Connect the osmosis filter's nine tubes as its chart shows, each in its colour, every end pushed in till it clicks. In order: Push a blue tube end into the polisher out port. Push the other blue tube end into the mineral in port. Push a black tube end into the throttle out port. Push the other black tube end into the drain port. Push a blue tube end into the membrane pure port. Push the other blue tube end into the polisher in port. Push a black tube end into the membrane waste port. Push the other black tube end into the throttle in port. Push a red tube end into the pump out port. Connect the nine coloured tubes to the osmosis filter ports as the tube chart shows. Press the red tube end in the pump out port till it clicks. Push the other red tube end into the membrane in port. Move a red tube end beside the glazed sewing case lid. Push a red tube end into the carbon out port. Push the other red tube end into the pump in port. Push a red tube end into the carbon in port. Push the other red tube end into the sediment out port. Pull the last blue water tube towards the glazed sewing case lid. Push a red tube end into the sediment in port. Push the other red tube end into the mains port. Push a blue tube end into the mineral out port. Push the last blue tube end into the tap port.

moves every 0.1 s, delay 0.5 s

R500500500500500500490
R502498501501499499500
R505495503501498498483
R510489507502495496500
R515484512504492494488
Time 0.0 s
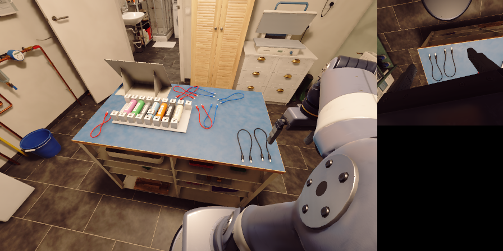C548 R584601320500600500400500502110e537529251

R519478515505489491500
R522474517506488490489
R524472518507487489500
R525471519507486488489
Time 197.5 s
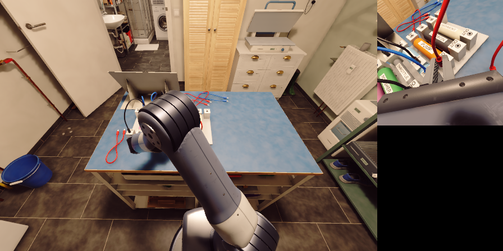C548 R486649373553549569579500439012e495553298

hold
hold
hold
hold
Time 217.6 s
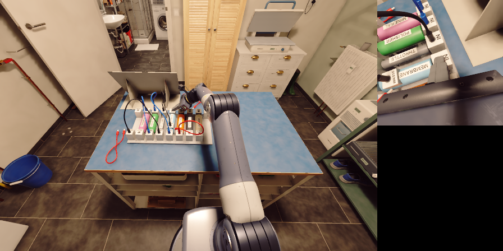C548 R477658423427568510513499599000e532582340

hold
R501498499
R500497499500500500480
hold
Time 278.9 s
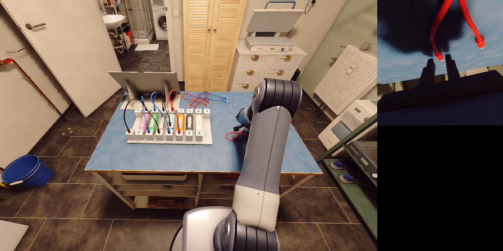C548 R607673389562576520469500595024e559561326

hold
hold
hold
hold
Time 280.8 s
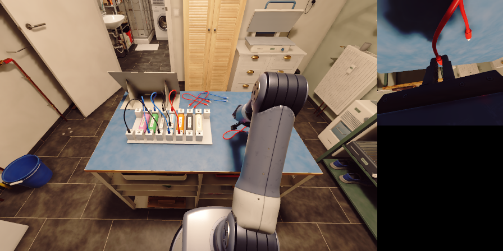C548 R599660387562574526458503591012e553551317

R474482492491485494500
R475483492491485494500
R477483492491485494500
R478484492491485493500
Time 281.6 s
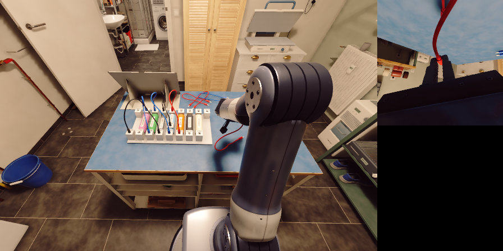C548 R573638379561571537426533559012e541537297

R482486494491486492500
R481486494491486492500
R482487494491486492500
R483488494491486491500
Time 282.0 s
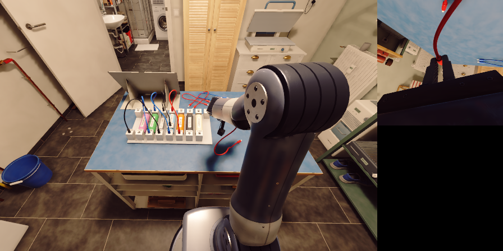C548 R564632376560569541420549535012e538534289

R483488494490486491500
R483487494490486492500
R483487494491486492500
R484488495492487492500
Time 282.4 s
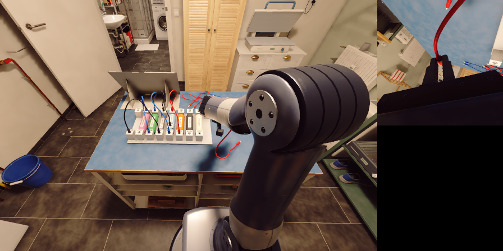C548 R555626373559568545422561511012e536532283

R491494497495492495500
R498498499
hold
hold
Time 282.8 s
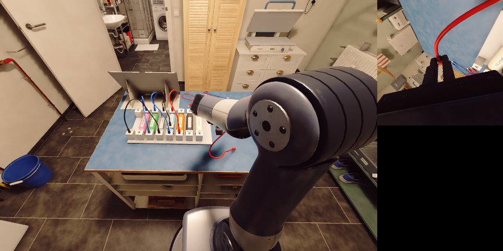C548 R547620371558567548431571485012e536531278

hold
hold
R501500500
hold
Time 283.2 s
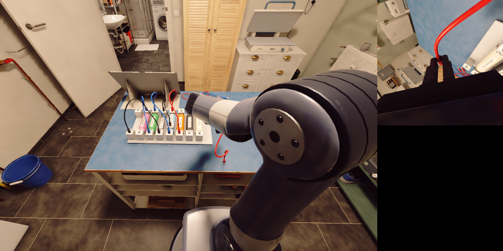C548 R543617369556566550439574471012e536530275

hold
hold
R494495497496494495500
R487490495492488491500
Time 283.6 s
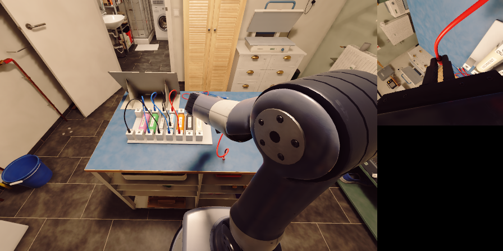C548 R543617369556566550439574471012e536530275

R484487494491486490500
R485488495491487490500
R484489495491487490500
R484489495491487491500
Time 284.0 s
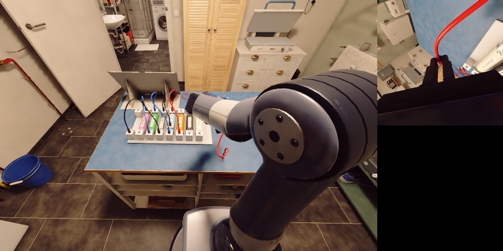C548 R543617370556566550439574471012e536530275

R485488495491486491500
R485488495491486490500
R485489495491487490500
R485490495491487490500
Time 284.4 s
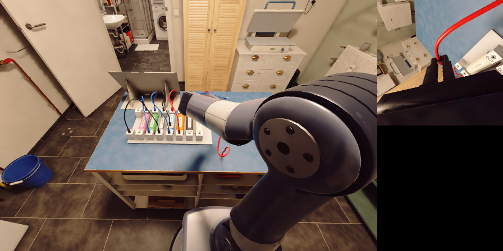C548 R537613367556564553458577452012e536530272

R486489495491487490500
R486489495491487490500
R485490495491487490500
R486490495491487490500
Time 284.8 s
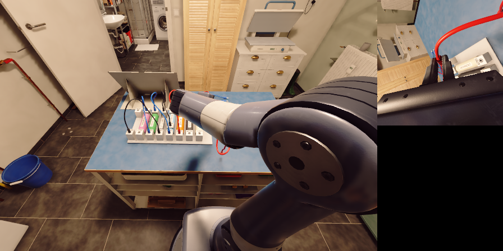C548 R529608365554563556481573435012e536529269

R486489495491487490500
R486489495491487490500
R486490495491487490500
R486490495491487490500
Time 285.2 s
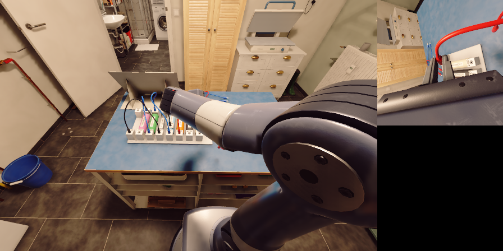C548 R523603363553563558506565424012e536529267

R486490495491488489500
R486489495491488489500
R486490496491487490500
R487490495491487490500
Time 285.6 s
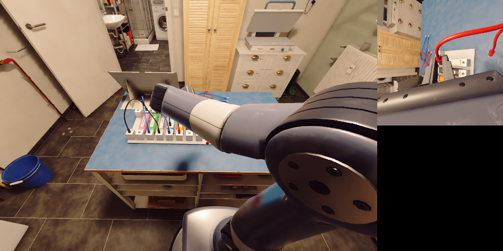C548 R516599361551563559531551420012e536529266

R487490495491487490500
R487490495491488489500
R488491496492489490500
R490493496493491492500
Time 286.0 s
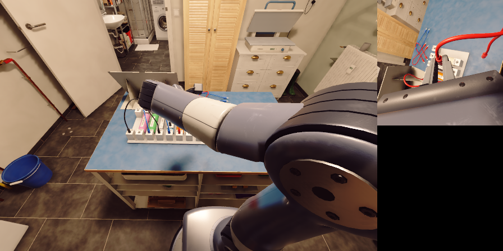C548 R509594359549563560553533422012e536529265

R494495497495493495500
R497497498497496497500
R499498499499498498500
hold
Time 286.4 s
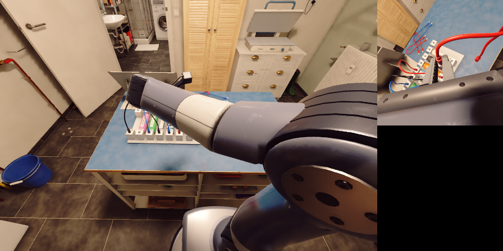C548 R503590357547563561571513431012e535529265

hold
hold
hold
hold
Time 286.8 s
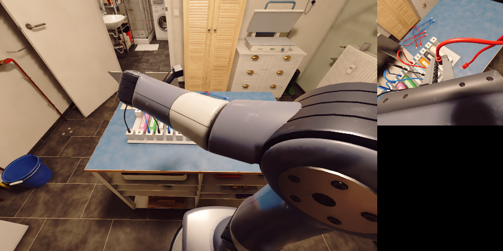C548 R500588356546564561579501439012e534529265

hold
hold
hold
hold
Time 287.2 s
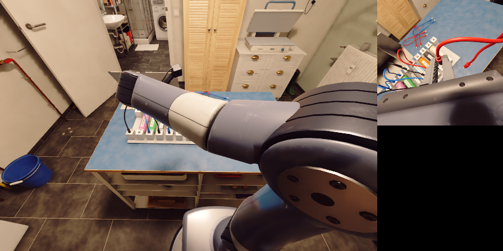C548 R499588356547563562579501439012e534529266

hold
hold
hold
hold
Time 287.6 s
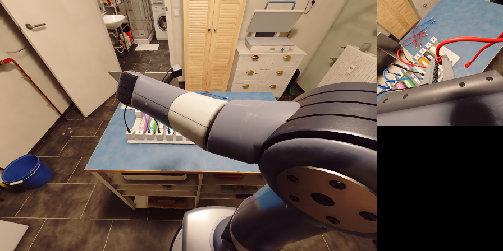C548 R499588356547563562579501439012e534529266

R502504501
R502510503
R502519504
R502528505
R502536505
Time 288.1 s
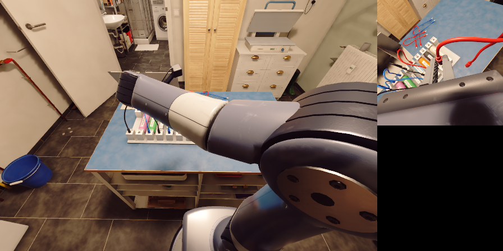C548 R499588356547563562579501439012e534529266

R502541505
R502543503
R502544502
R501544501
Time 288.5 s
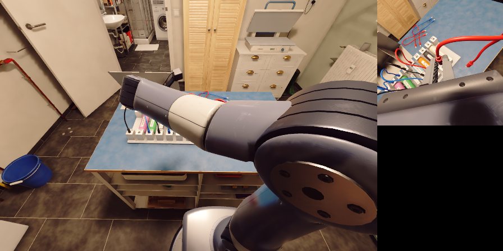C548 R500592357547563562579501439012e533529267

R501543501
R499543503
R497541505
R494537510
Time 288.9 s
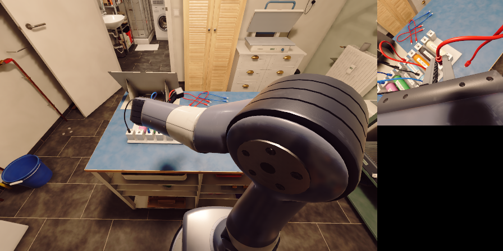C548 R500610359547563562579501439012e527531272

R491532514500500501500
R490527516
R490519515
R493512511
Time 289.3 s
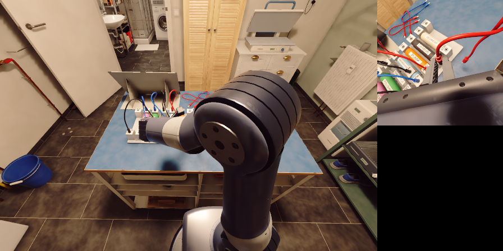C548 R500629360547563562579501439012e519535281

R497507506
R499503502500500500500
hold
hold
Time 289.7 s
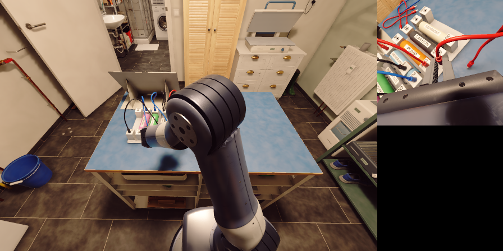C548 R497644365547564561579501439012e509542291

hold
hold
hold
hold
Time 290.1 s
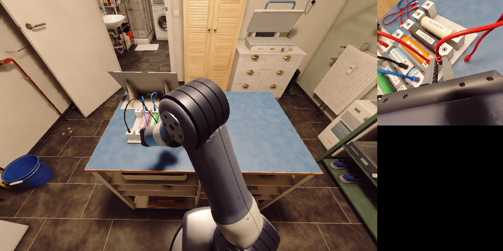C548 R494648369547564561579501439012e506545295

hold
hold
hold
hold
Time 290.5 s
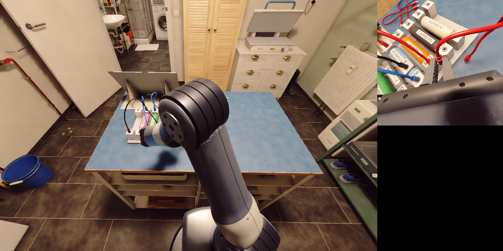C548 R494648369547564561579501439012e506545295

hold
R506500503
R510501507
R515502511
R518503513500499499500
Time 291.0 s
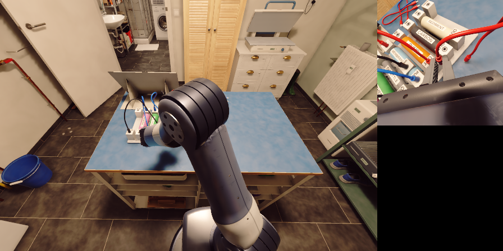C548 R494648369547564561579501439012e506545295

R519504513
R515505511
R509505507
R504504502
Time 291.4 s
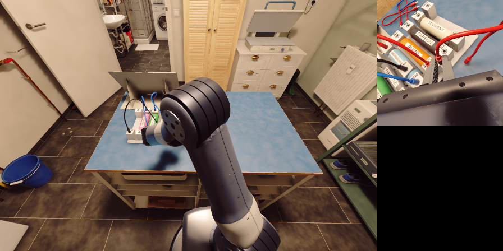C548 R496648370547564561579501439012e506545296

R502502500
hold
hold
hold
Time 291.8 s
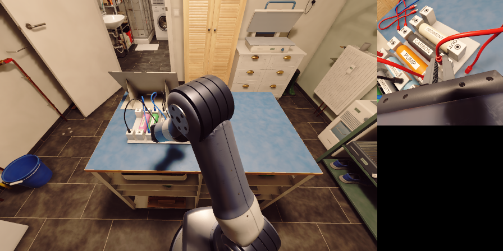C548 R503650376547564561580500439012e509546300

hold
hold
R501501499
R500504499499500499500
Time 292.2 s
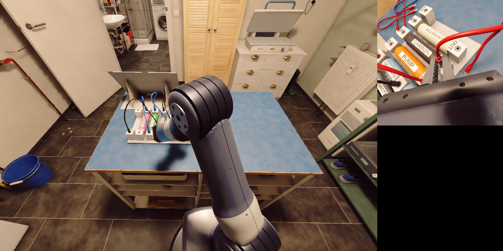C548 R504652377547564561580500439012e509546301

R500505499
R501505499500500500500
R501507499
R501508500
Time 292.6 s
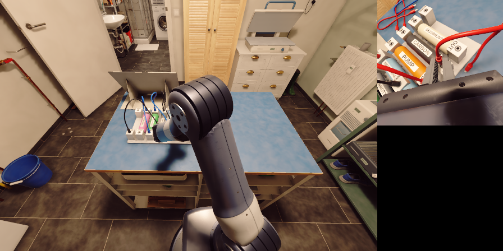C548 R504652377547564561580500439012e509546301

R501508500
R501508500
R501509500
R501511500
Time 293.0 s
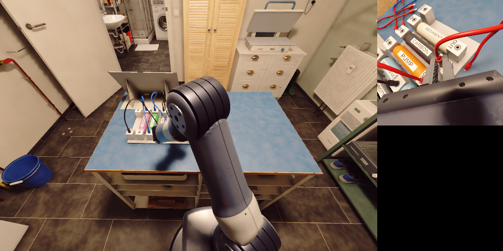C548 R504653377547563561579499439012e508547302

R501510500
R501512500
R501500501500500500500
R501500500498500501500
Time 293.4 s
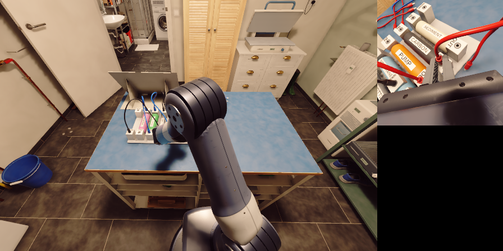C548 R504655377548563562579499439012e507549303

hold
hold
hold
hold
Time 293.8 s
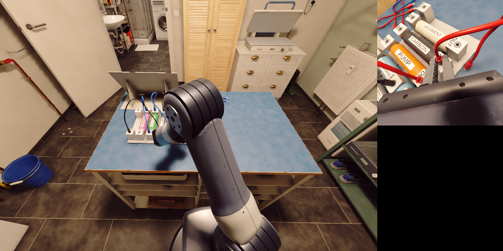C548 R503656377548561563579500439012e506550305

R500500500500500501513
R500501500499499501500
hold
hold
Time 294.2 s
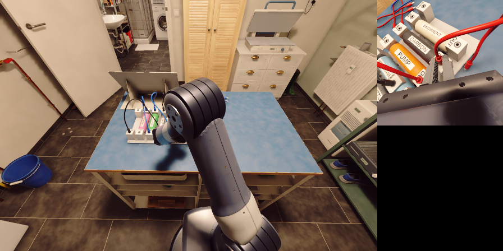C548 R504656376548563561579499439012e506549304

R501499499
R500497497
R498494495
R494490490
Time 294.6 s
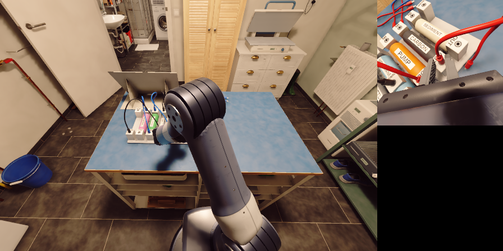C548 R503656377547564561580499440025e507549304

R490486485
R488483482
R486483480
R488487483
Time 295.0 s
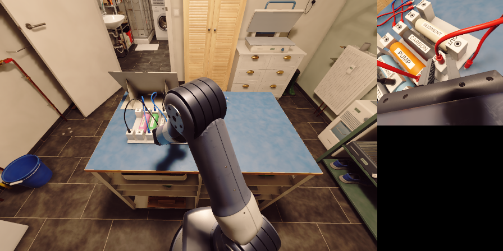C548 R503656376547564561580499440025e507549303

R492492487
R496496493
hold
hold
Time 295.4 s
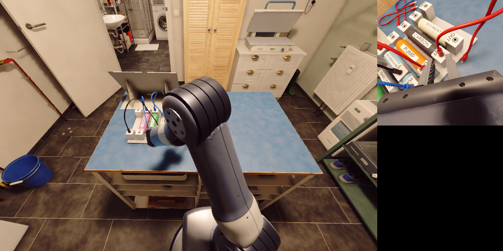C548 R498650370547564561580499440025e507545297

hold
R498497496500500501500
R494493490501500502500
R490487481502498503500
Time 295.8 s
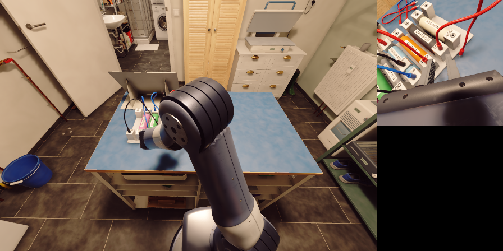C548 R495647365547564561580499440025e507543293

R487484474503497505500
R493485470504497507500
R502491472504496507500
R515504482505496507500
R525516492505496507500
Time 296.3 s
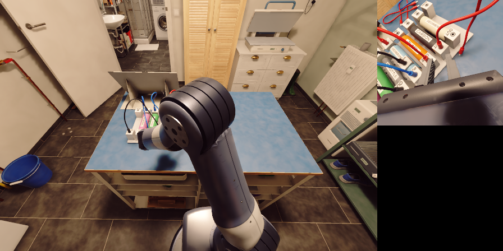C548 R493645363546564562580501440025e507542291

R530528503505497507500
R530534509504497506500
R528537512502497505500
R525536513502497505500
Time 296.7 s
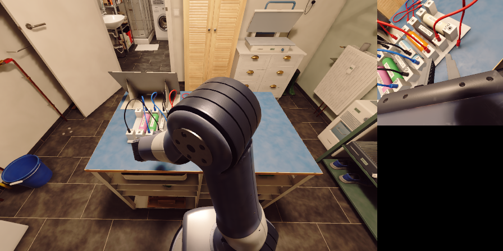C548 R490640351537564567582511444025e513536281

R520532513501497504500
R515526511501498503500
R510517508500499502500
R506510505
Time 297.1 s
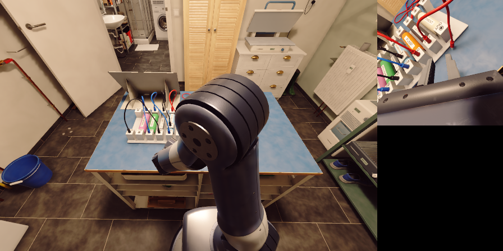C548 R502650352527562574583523450025e513537285

R503504503
hold
hold
hold
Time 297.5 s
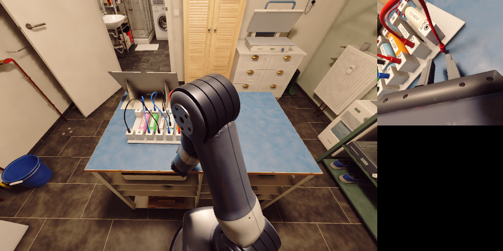C548 R510664357521562575584529453025e510545299

R504500504501500501500
R507502509502500501500
R508504513
R508504513
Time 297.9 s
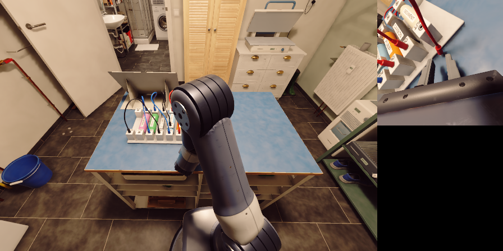C548 R512667358520563575584529453025e510547303

R507503511
R505502508501500500500
R502501504
R501500501
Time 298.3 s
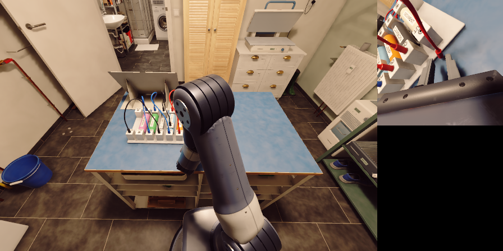C548 R514668361519562576583531454025e510548305

hold
R501499499500500501475
hold
R501499500500500500500
